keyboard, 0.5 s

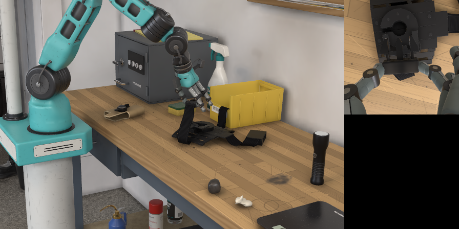R 69 531 1831, 23 94 24, 74 -1 -68, 39, tips 0 -28 121, 19 65 122, 0 25 123, -19 65 122. Camera 667, 0 30 95, 100 -1 0

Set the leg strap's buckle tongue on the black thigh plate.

> d16 f50 w22 x14
